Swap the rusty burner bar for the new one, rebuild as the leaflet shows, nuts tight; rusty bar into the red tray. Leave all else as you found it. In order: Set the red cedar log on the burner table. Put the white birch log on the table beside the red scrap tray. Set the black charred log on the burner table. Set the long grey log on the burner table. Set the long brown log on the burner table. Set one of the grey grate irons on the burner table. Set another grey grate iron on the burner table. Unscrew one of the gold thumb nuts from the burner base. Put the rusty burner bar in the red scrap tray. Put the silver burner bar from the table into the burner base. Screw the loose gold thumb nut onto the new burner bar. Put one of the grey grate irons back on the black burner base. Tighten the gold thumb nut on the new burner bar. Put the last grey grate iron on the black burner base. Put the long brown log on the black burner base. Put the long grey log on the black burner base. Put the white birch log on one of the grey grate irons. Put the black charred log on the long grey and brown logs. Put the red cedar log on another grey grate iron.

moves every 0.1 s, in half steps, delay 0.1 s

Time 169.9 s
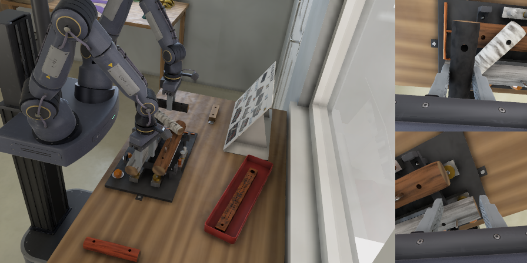C536 R474700473500600500450500414056e431576466 L491690549500600500478500402033e451573584

R466522370498482499500 L476492401
R467520368498482499500 L476492401
R468520371500482500500 L476496406
R470520370500482500500 L480514417
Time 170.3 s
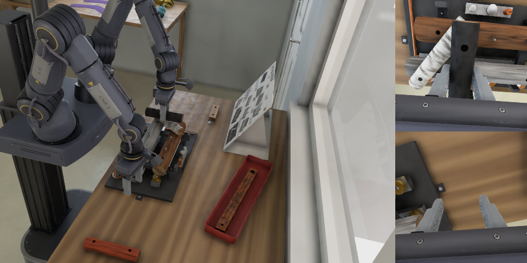C536 R468704446500600501460501408056e426579451 L486689528500600500478500402033e452574572

R469522368498482499500 L483532433
R468522371498482499500 L491540463
R470520379498482499500 L496534486
R475514403497486501500 L499520502
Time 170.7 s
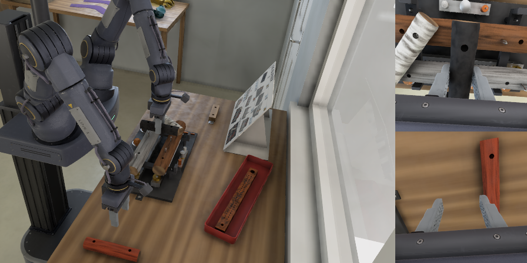C536 R462709419500600501472501404056e422584439 L484695516500600500478500402033e454578560

R481510432499490502500 L498506503
R491504467
hold
R499498502498500499500
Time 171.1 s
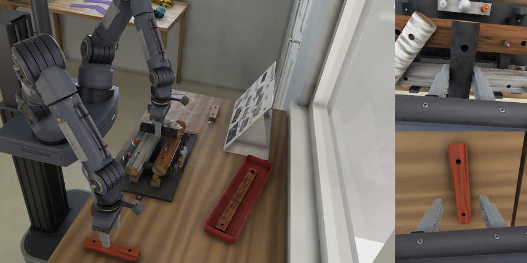C536 R459711406500600501478501402056e420589431 L484697516500600500478500402033e455579559

hold
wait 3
R500498504 L500498504
R501498507 L499500506
hold
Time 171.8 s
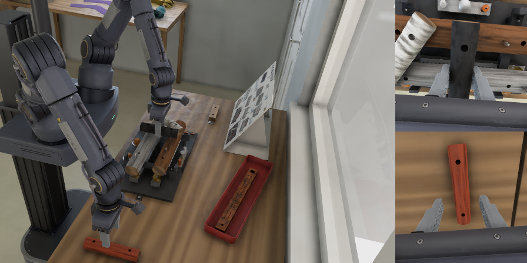C536 R459711406500600500478500402056e420589432 L484697516500600500478500402033e455579559

hold
hold
R497516501 L501504503
R497538501 L501510503
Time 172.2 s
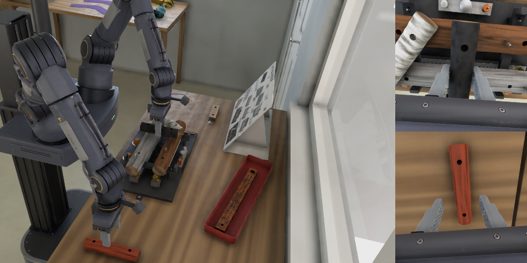C536 R459711407500600500478500402056e420589432 L484697517500600500478500402033e455579559

R497564501 L501516503
R499576502 L499516502
R499568502 L498516503
R499548502500500500460 L498516503
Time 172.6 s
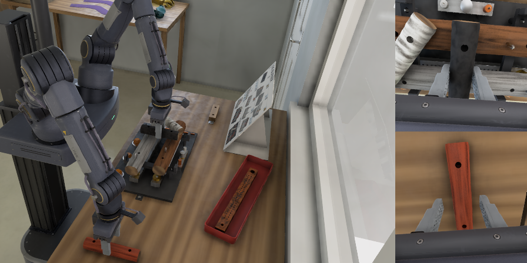C536 R459723407500600500478500402056e426596427 L484700517500600500478500402033e457580557

R498524503500500500460 L498516503
R499506502498500499460 L499514502
R499498502 L499508502
hold
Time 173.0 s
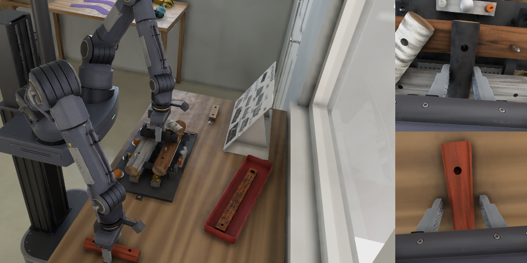C536 R459730407500600500478500402056e429601425 L484704517500600500478500402033e458582555

R499498502500500500460
R499498502500500500466
hold
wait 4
R498484503 L498504503500500500523
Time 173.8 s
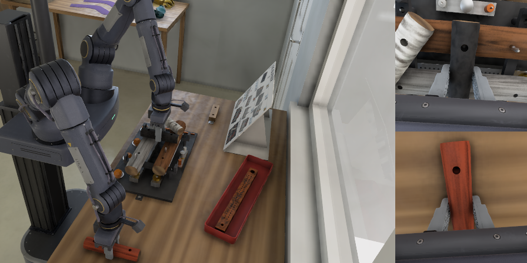C536 R459730407500600500478500402033e429601425 L484704517500600500478500402033e458582555

R500468504
R501446514500498500500
R505434528500494500500
R511432550500488500500
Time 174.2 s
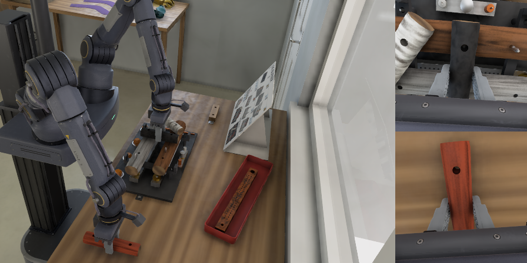C536 R459722408500600500479500402033e427597428 L484704517500600500478500402037e458582555

R515444571500486500500
R518454586500482500500
R519462592500482500500e496470535 L499496502
R520466594502480501500e497474533 L499480502
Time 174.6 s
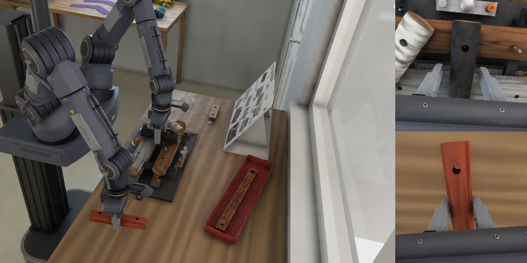C536 R462712423500600500490500401033e424587436 L484704517500600500478500402056e458582555

R520466594502480501500 L498458503
R521466597500480500500 L502428517
R520466599500480500500 L506414538
R519466596501480498500 L513438574
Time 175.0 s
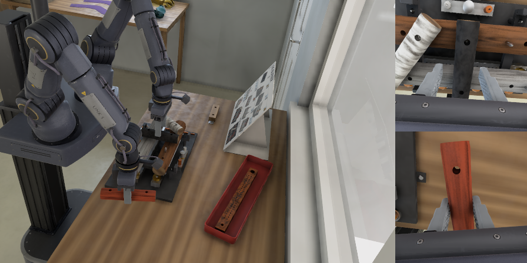C536 R467705442500600500504500400033e424581444 L485694519500600500478500402056e455578560

R520466594501480498500 L519474605
R521466592500480500500 L521496620
R522466595500480500500 L523502626
R519466596500480500500 L523504626
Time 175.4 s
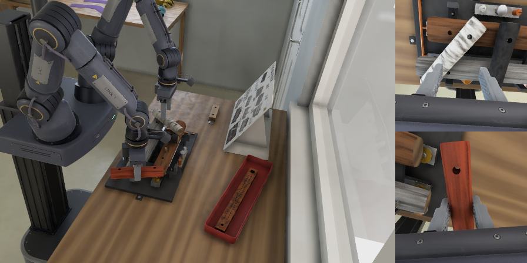C536 R471698461500600500518500402033e424578451 L488688539500600500478500402056e451573576

R519466596500480500500 L521504625
R520468594502482501500 L522504623
R521472592502482501500 L522504623
R517492579500484500500 L523504621
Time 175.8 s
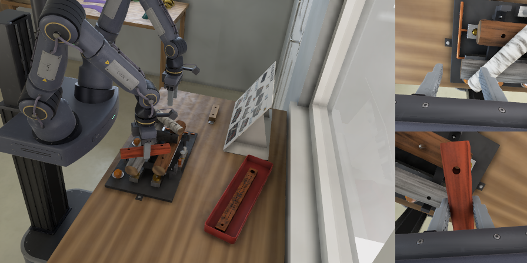C536 R475692480500600500531500405033e426576458 L493689565500600499478499402056e449572590

R514514565501484498500 L522502623
R508530539 L520502619
R502530517 L519502612
R498518503500500500500 L515502587
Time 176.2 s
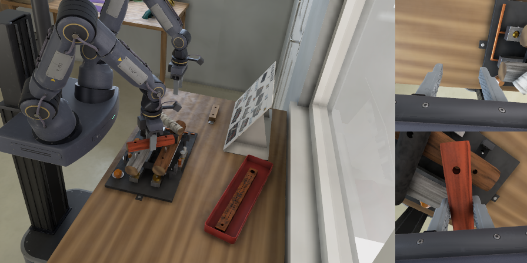C536 R478695492500600500539500408033e433578464 L498690590500600499478499402056e447573600

L510500559
L506500531
hold
hold
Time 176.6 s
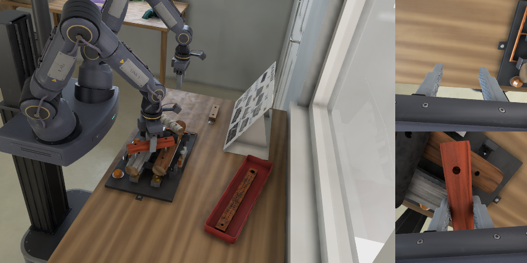C536 R478697492500600500539500408033e435579465 L500691601500600500478500402056e447574604

L497498498
R498500499
hold
L498498496
hold
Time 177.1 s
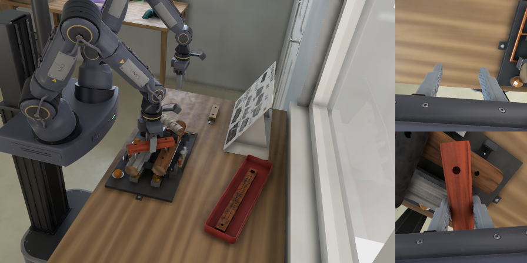C536 R478697492500600500539500408033e435579465 L500691601500600500478500402056e447574604

L498498496
hold
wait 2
R498502499
R501506498
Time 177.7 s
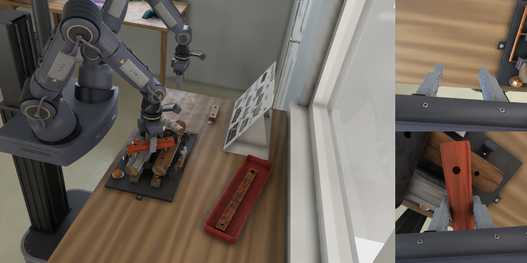C536 R478697492500600500539500408033e435579465 L500691600500600500478500402056e447574604

hold
hold
hold
hold
hold
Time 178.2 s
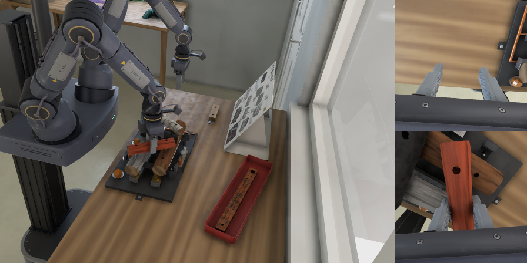C536 R478698492500600500539500408033e436579465 L500691600500600500478500402056e447574604

R497498498
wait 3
R498512499
R498524499
R497530498
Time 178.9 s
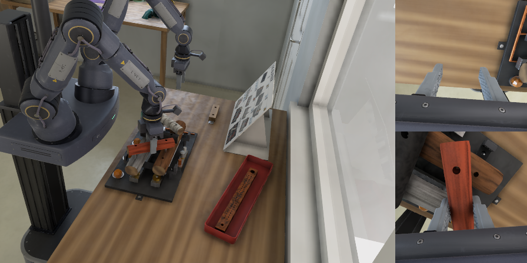C536 R478699492500600500539500408033e436579465 L500691600500600500478500402056e447574604

R497526498
R497516498
R498506499
hold
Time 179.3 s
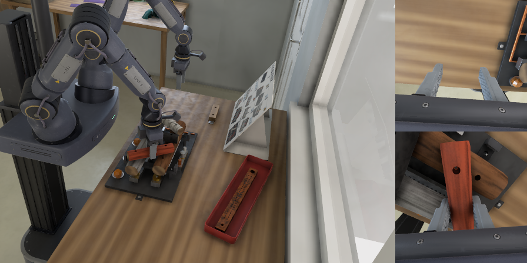C536 R478704491500600500539500408033e440582466 L500691600500600500478500402056e447574604

hold
R498500499500500500523
hold
hold
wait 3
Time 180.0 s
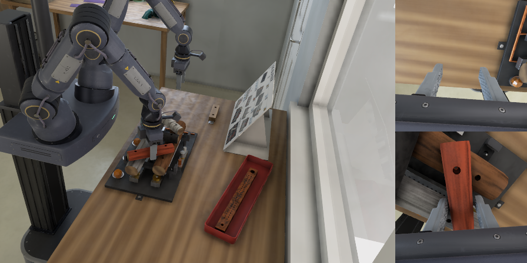C536 R478704491500600500539500408049e440582466 L500691600500600500478500402056e447574604

hold
hold
R498488499
R498470499
R496442491500502500500
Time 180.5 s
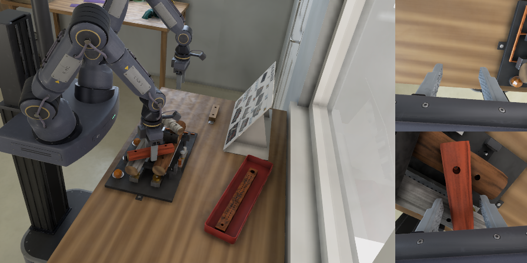C536 R478703491500600500539500408056e440582466 L500691600500600500478500402056e447574604

R492416477500506500500
R484422447500516500500
R473458411500528500500
R464492385500536500500
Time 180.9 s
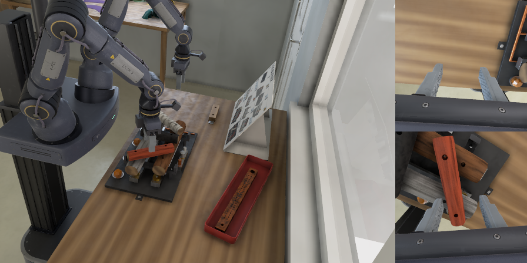C536 R476689484500600500532500405056e427576461 L500691600500600500478500402056e447574604

R464504378500538500500
R464504378500538500500
R464506378500540500500
R465506383500538500500
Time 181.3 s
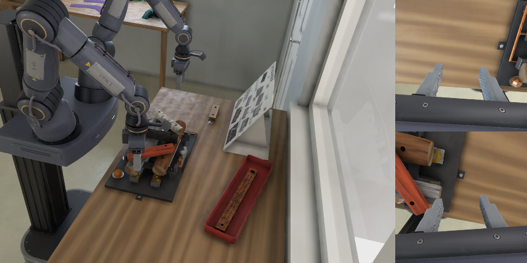C536 R469689459500600501506501400056e416574454 L500691600500600500478500402056e447574604

R465506383498536499500
R471504405498530499500
R479502433499522502500
R487500458499514502500
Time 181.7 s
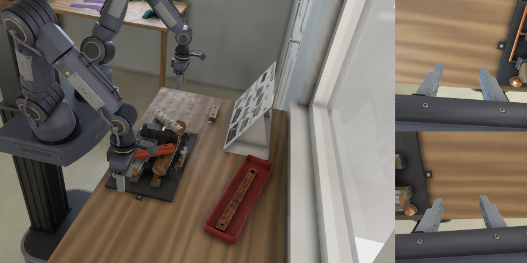C536 R463691438500600500482501402056e411574449 L500691600500600500478500402056e447574604

R494500483
hold
R498498499
hold
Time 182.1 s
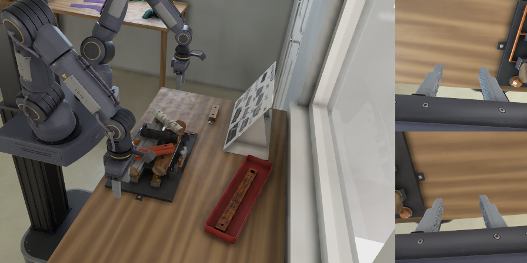C536 R462691434500600500478500402056e411575448 L500691600500600500478500402056e447574604

hold
hold
hold
hold
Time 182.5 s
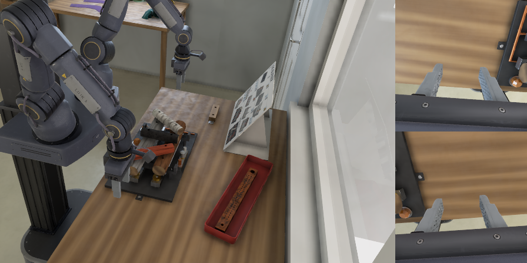C536 R462691434500600500478500402056e411575448 L500691600500600500478500402056e447574604

hold
hold
hold
hold
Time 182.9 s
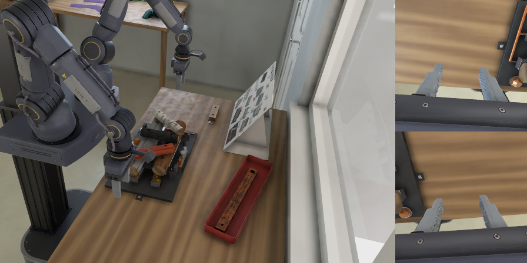C536 R462691434500600500478500402056e411575448 L500691600500600500478500402056e447574604

done
